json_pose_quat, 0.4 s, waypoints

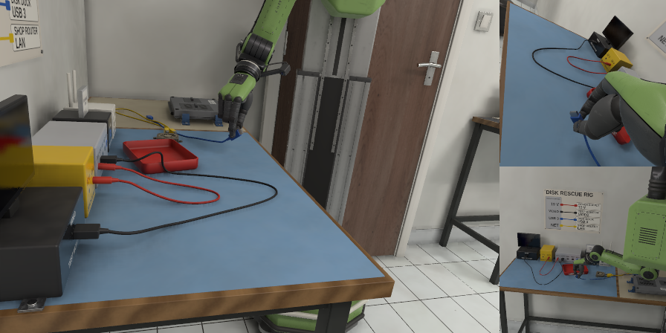R 464 -285 61, 9 -4 -100, 94 -32 10, 0, tips 16 39 124, 17 58 125, 7 45 63, -11 43 56. Base. Camera 1301 -195 268, -94 -5 -33, -9 99 10
{"arm": {"position": [0.464, -0.285, 0.061], "rotation": [0.043, 0.811, 0.582, 0.023], "gripper": 0.000, "thumb": [0.016, 0.039, 0.124], "index": [0.017, 0.058, 0.125], "middle": [0.007, 0.045, 0.063], "ring": [-0.011, 0.043, 0.056]}, "base": [0.000, 0.000, 0.000]}

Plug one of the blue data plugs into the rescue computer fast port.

{"arm": {"position": [0.494, -0.278, 0.051], "rotation": [-0.077, 0.846, 0.521, -0.087], "thumb": [0.018, 0.055, 0.118], "index": [0.019, 0.041, 0.119]}}
